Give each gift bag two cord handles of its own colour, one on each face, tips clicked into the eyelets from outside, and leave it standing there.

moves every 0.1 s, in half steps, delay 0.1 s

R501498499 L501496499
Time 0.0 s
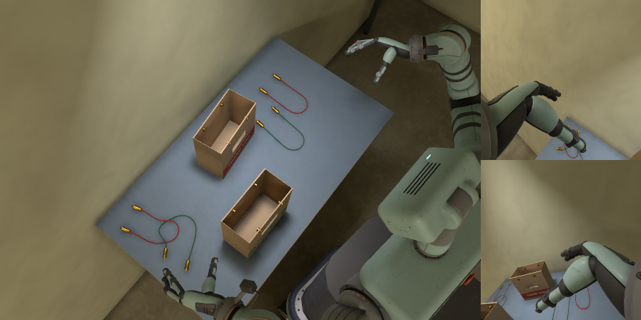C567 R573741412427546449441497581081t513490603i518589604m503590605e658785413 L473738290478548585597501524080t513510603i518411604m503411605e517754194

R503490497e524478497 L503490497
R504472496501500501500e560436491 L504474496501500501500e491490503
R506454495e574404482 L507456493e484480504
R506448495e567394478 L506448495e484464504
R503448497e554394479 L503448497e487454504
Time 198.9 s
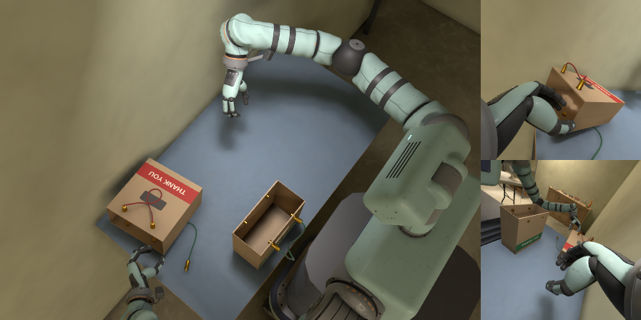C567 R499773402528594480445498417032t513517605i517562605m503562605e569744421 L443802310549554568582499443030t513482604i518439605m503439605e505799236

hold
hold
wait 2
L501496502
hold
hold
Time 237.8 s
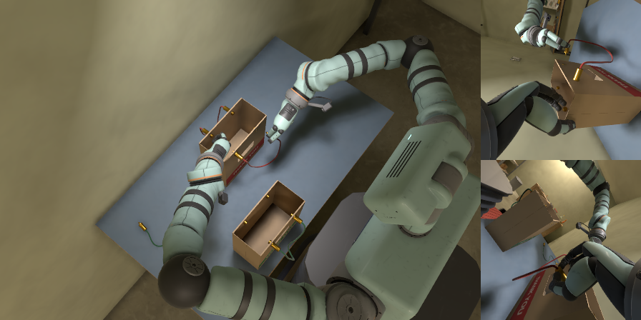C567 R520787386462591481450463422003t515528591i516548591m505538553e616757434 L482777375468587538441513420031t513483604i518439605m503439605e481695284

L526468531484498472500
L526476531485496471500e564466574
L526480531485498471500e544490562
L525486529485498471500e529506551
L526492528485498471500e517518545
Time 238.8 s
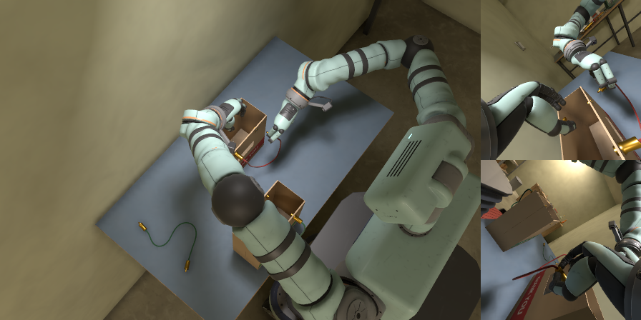C567 R520787386462591481450463422003t515528591i516548591m505538553e616757434 L498771393523597509453519414032t513483604i518438605m503438605e497695312

L523508527490500470500e487558530
L517504519493500478500e490546520
L510502510496500488500e492532513
L506500501499500496500
hold
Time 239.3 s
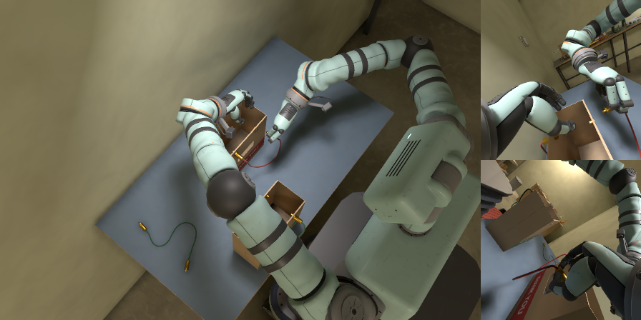C567 R520787386462591481450462422003t515528591i516548591m505538553e616757434 L503772398539592502456520412032t513483604i518438605m503438605e494704317

L502498496
hold
hold
hold
R499496496 L499496496
L500496493
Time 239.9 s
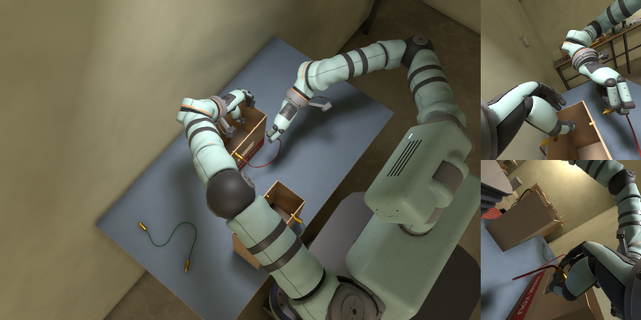C567 R520787386462591481450462422003t515528591i516548591m505538553e616757434 L503773398539592502457521412032t513483604i518438605m503438605e494705317

hold
hold
hold
R496498495499502498500t500507497i501494497 L502500493500502500500
R491496494499506498500t500509496i501492496 L506502488500506500500e489512496
R484496495499512498500 L511504482500512500500e484516492
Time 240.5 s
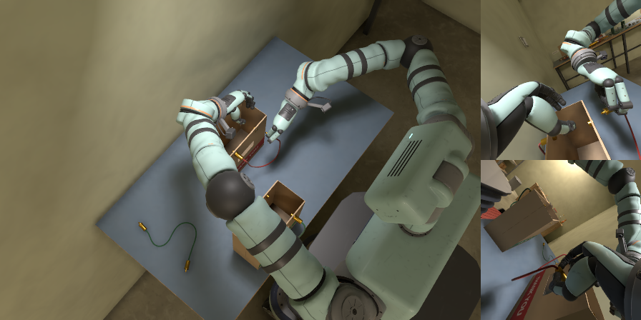C567 R519787386463591481448462424002t515528590i516548591m505538553e615757434 L503773397539592501455521413032t513483604i518438605m503438605e493705316

R478498494500514497500t501509496 L513506478502514499500e484518495
R481496495502510499500 L511504482502512499500e488516497
R489496496500506500500 L509502488500508500500e492514499
hold
hold
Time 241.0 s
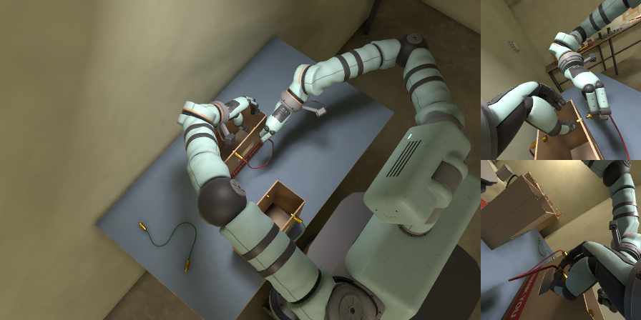C567 R515787385462591484441463428002t515528590i515548591m505538553e612756434 L505775394539592498447521418032t513483604i518438605m503438605e490707314

hold
hold
R500498497501500502500 L502504496
L502514496
R499496498501500502500 L503524498
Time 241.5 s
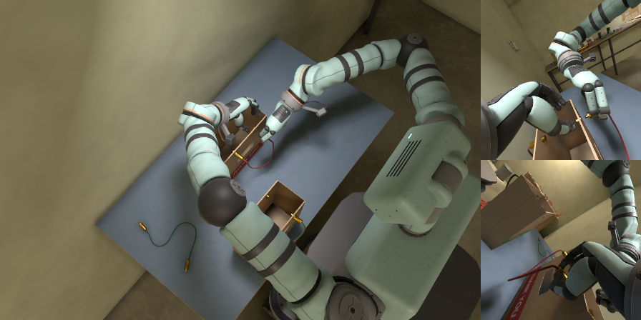C567 R515787385462591484442462428002t515528590i515548591m505538553e613756434 L506777394539592498447521418032t513483604i518438605m503438605e490708314

R497496500 L503530498
L504528495
R499496498501500502500 L505522494
R499496498 L507512492
R497498500 L507504492
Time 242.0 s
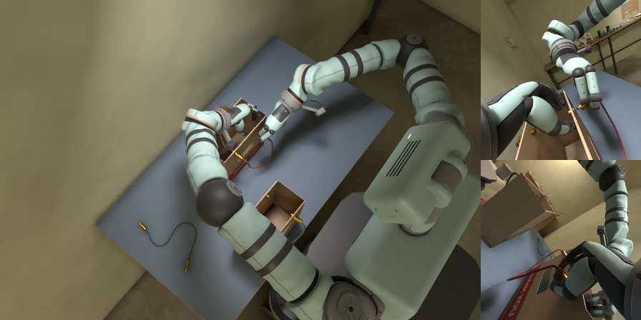C567 R514787386460591484442462428002t515528590i515548591m505538553e612756434 L507784393539592498447521418032t513483604i518438605m503438605e489712315

R497498500 L505500494
R497496500 L504498495
R496496501
R496498501500498500500 L501496494
R496498501500494500500 L502498493
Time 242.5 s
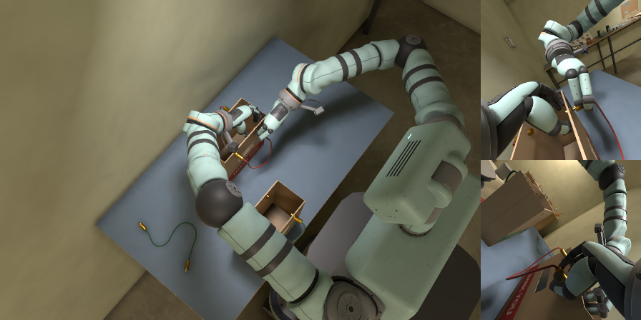C567 R513787387461591484443462427002t515528590i515548591m505538553e612757434 L507784393539592498447521418032t512483604i518438605m503438605e489712314

R495496504502492499500t501509496i502491495 L505498494
R494498505502490499500t501511495i502489493 Lt501500500
R494498505500488500500t501513494i503488492 L505498494499500498500
R494498505500488500500t501515493i502486491 L505500494i501501500
R494498505500488500500t500516491i501485490 L508500494t504500500
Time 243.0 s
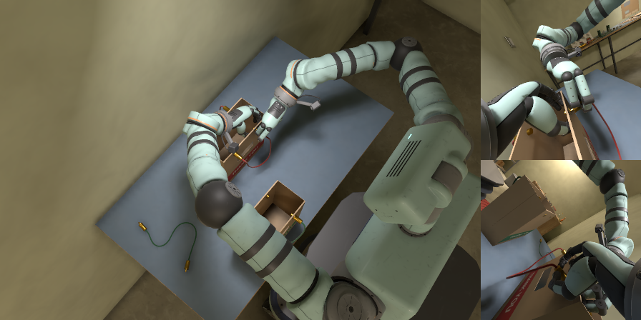C567 R512787388463591480450462422001t517529590i516548591m505538553e609759433 L507784392539592498448521417031t509482604i516438605m503438605e489712314

R492498506500488500500t500517490i503484489 L510500493
R492498506501488502500 Lt506502501
R495496506501484502500 L508502491t507502501i502502501
R498496507500482500500t499516491 L510502490t508502501
R494498505500494500500 Lt509502501
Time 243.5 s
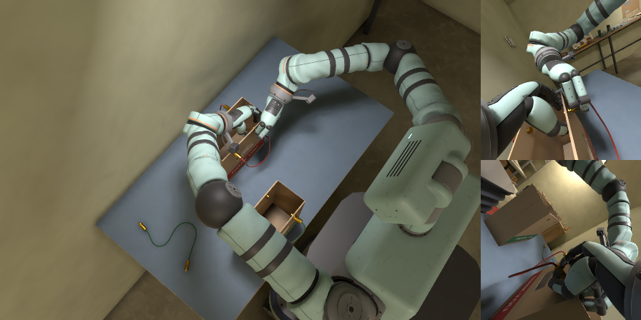C567 R512787389465590475462462416000t518530590i516548591m505538553e605761432 L507784392539592499448521417031t509482604i516438606m503438605e488711314

R491500502502510499500 L511502492t510502501i503502500
R492500499502516499500t499517490 Lt511503501
R493496498499514498500 L511502492i503502499
R494492502499502498500 Lt509502500
R496492505500488500500
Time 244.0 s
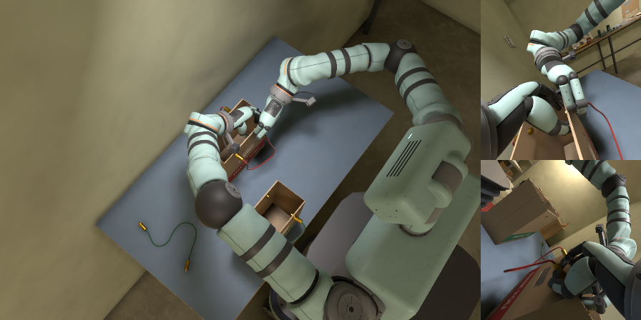C567 R511787388464591478456463418001t519530590i516548591m506538553e606760433 L508784392539592498448521417032t511483604i517438605m503438605e488711314

R496494505500488500500 Lt510501500i503502500
R496498505
hold
R495498504
hold
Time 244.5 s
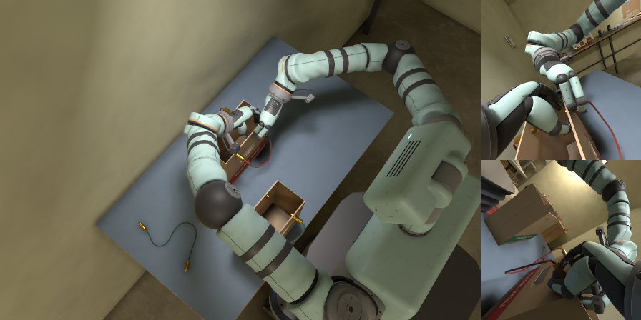C567 R511787389464590477459462417001t519530590i516548591m506538553e605761432 L508784392539592499448521417032t513483604i518438605m503438605e488711314

hold
hold
hold
hold
Li503503500
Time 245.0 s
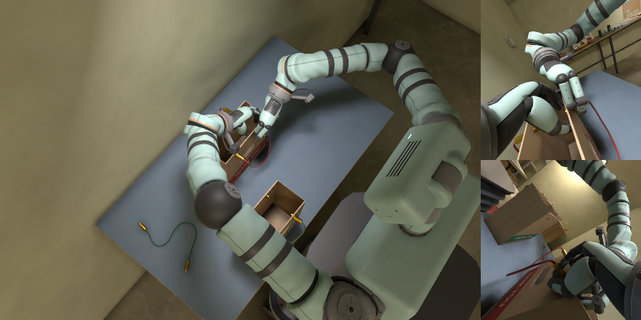C567 R511787389464590477459462417001t519530590i516548591m506538553e605761432 L508784392539592499448521417032t513483604i518438605m503438605e488711314

hold
Li502504500
Lt508502500
hold
hold
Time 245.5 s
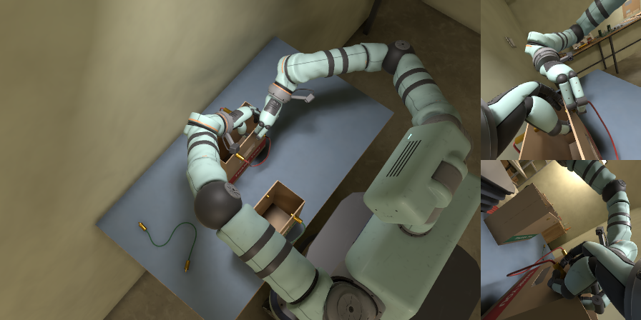C567 R511787389464590477459462417001t519530590i516548591m506538553e605761432 L508784392539592499448521417032t513483604i518438605m503438605e488711314

hold
hold
hold
Lt508501501
hold
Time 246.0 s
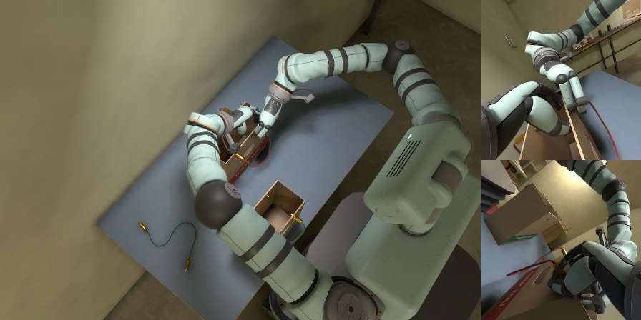C567 R511787389464590477459462417001t519530590i516548591m506538553e605761432 L508784392539592499448521417032t513483605i518438605m503438605e488711314

R497498502499502498500
R498498501499510498500e502490503 L507500492499506498500
R500496500499516498500t499511494i502489494 L504500495499508498500
R502496499499518498500t500503499i501497499 L503498498500508500500t507502500
R503496498500518500500t500499500i501500500 L502496499500508500500
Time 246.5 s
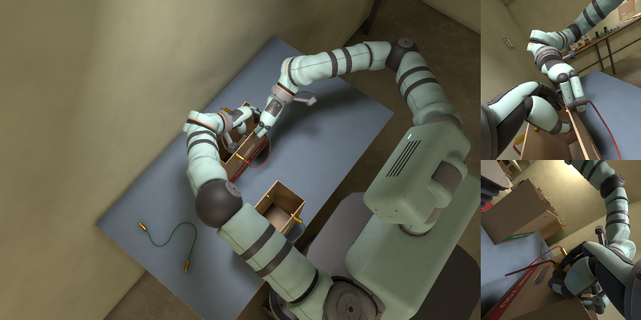C567 R512787388463591480451462421001t519530590i515549591m505538553e608758433 L507784392539592497445521419032t516483605i519439606m503438605e489713315

R503498498500514500500t500498500i500501500 L500496497t504502499
R502498496499508498500t500500499i500499499 L500496497500504500500t502501500
R500498497t500500499i500500499 Lt500501500
Rt500496500i500505499 Lt499500500
Rt498493501i499507499m500499505 Lt498499500i500499500
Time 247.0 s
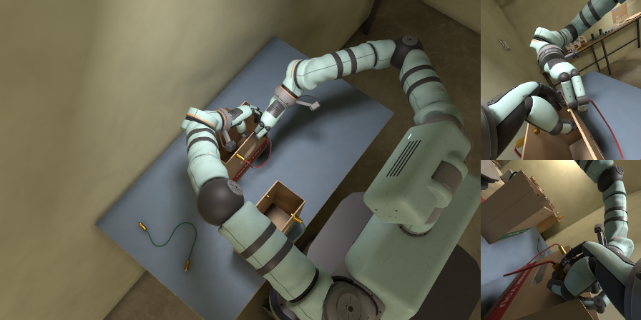C567 R512787388462591482446462425005t519527590i516551591m505538553e610757434 L507784393539592496442521421032t517485605i520441605m503438605e489714316

Rt496493501i498507500 Lt497499500
Rt497498500i499503500m500498507 Lt496499500i499498500
R504498495t498500500i500500501m500500507 Li499498500
R512498489m500500507 Li499497500
R518498481t499501500m500501504 Li499498500
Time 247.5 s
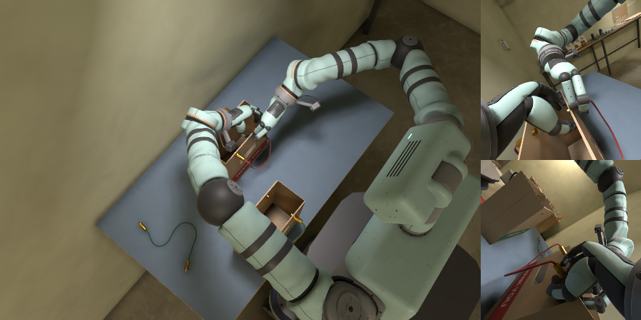C567 R513787387462591482446462425012t515522591i515556592m505536563e610757434 L507784393539592496442521421032t513483605i519439605m503438605e489714316

R521500479m500501500 Li499499500
R520500480m500500499
hold
Rm500500499
hold
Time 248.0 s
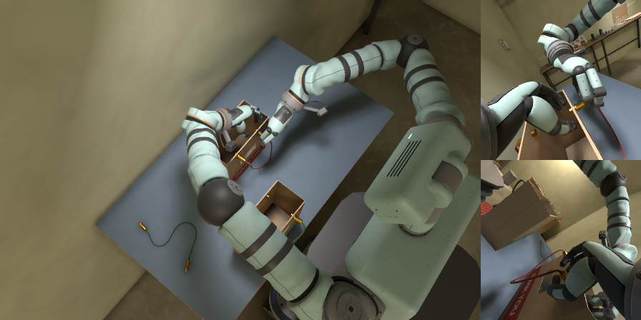C567 R516788385462591482446462425011t515523590i515556592m505537563e613756434 L507784393539592496442521421032t513483605i518438605m503438605e489714316

R502496496
R502496496
hold
hold
R502496496501504502500 L502498493500496500500
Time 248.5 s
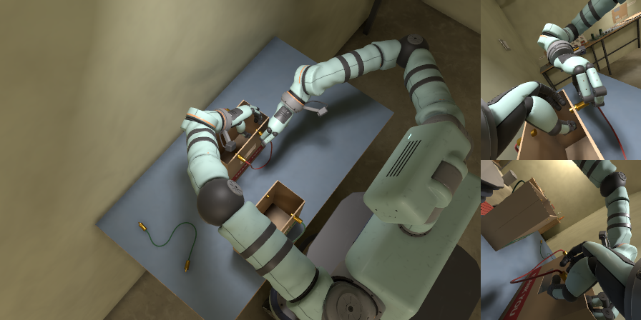C567 R517788384462591482446462425011t515523590i515556592m505537562e613756434 L507784393539592496442521421032t513483605i518438605m503438605e489714316

R502496496501506502500 L506498488500492500500
R504496495502506499500 L509496488500490500500
R502496493502506499500 L509496488500490500500
R501496494500504500500
hold
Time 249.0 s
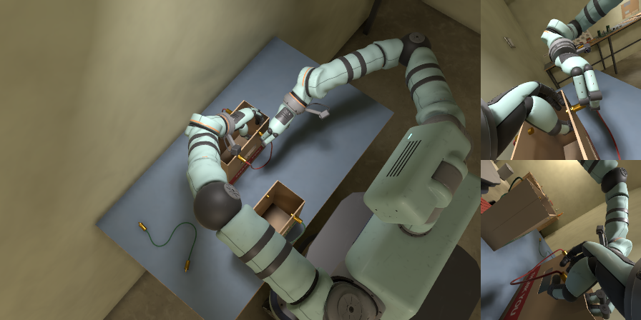C567 R517787384461591485442463428011t515523590i515556592m505537562e614755434 L509784391539592498448521417032t513483605i518438605m503438605e488710313

hold
Rt500502500i500497500
Rt500505500i500495500
Ri500495500
Ri500495500
Ri501495500
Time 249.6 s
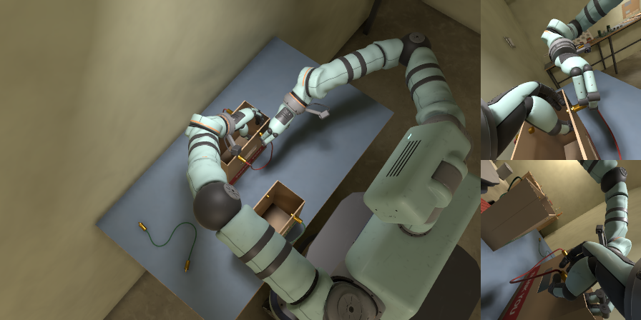C567 R517787384461591485442462428005t515527591i515552592m505537562e614755434 L509784391540592498448521417032t513483605i518438605m503438605e488711313

Rt500501500i501495500
Rt500501500i501495500
Rt500503500i500495500
Rt500504500i500495499
Rt500504500i501495499
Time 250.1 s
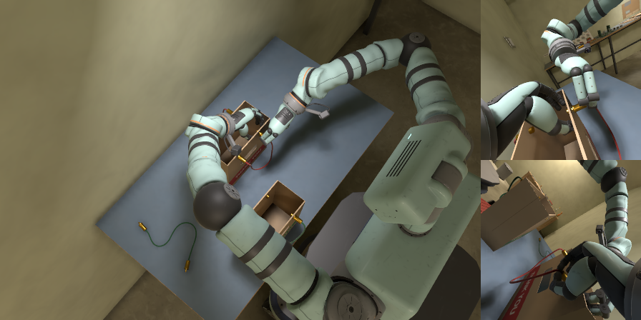C567 R517787384461591484442462428000t515529591i516545592m505537562e614755434 L509784391540592498448521417032t513483605i518438605m503438605e488711313

Rt500504500i501495499
R500498500t500500499i501495498 L502498496
R497498502t500503498i500496497
R496498501t500507496i501494495m500500498 L502498496
R496496501i501494496m500500497 L504498495
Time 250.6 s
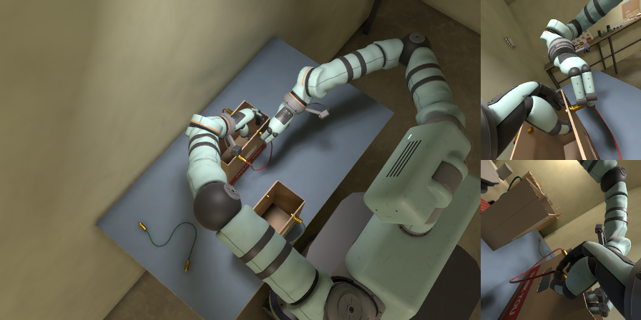C567 R516787385461591484442462428000t515530591i516543592m505537562e614755434 L509784391539592498448521417032t512483605i518438605m503438605e488711313

R496496501t501509496i502493495
R494494502t501510496i502492495m500500497 L505498494
R494494505t501511495i502491494 L507500492t502500500
R494496505t501512494i502490493m500500497
R492496503t501513493i503488492 L510500493t504501500i502501500
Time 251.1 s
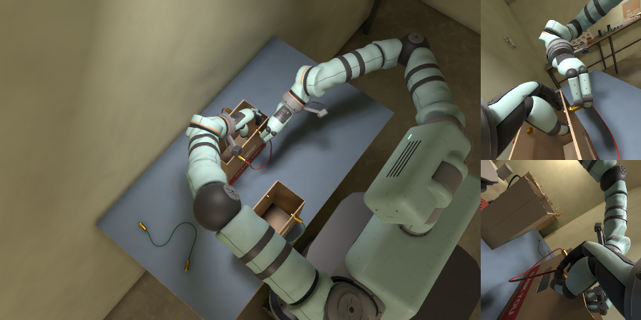C567 R516787385461591484442463428000t515531590i516543592m506537558e613755434 L509784391539592499449521417031t509482604i516438605m503438605e488710312

R494496505m500500497 L511502492t505501500
Lt506502500
R495496506m500500498 Lt507502500i502502500
R495498506m500500498 Lt508503500
R492498503 Lt509503501i503503500
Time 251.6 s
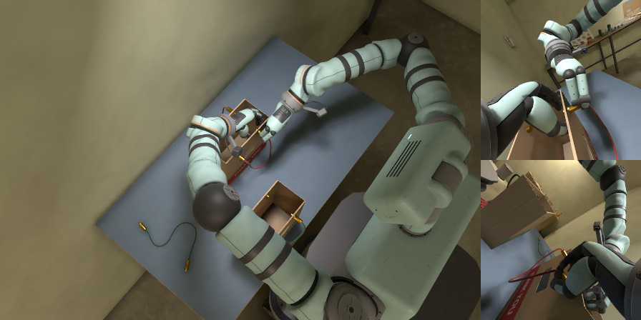C567 R515787385461591484442462428000t515531590i516543591m506537555e613755434 L509784390539592499449521417031t508481603i516437605m503438605e488710312

Rt501513493m500501498 Lt510503501
R491496502 Lt511503501i503504500
R492494503 Lt512503501
R495494506 L512502489t513503501i503504500
R495496506 Lt513503501i504504500
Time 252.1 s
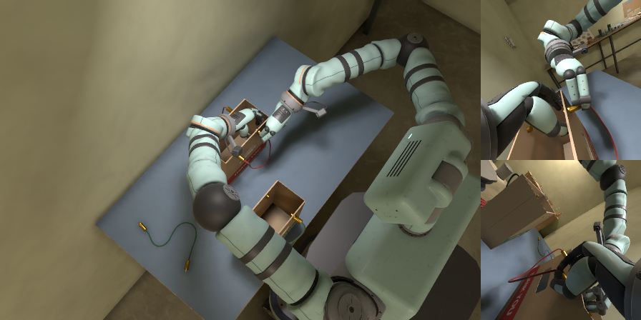C567 R515787385461591484442462428000t515531590i516543591m506538552e613755434 L509784391539592499449521417031t509482604i517437605m503438605e488710312

R494498505 Lt514504501
Lt514504501
Lt515504501i503505500
hold
Lt515505500
Lt516505500i503505499
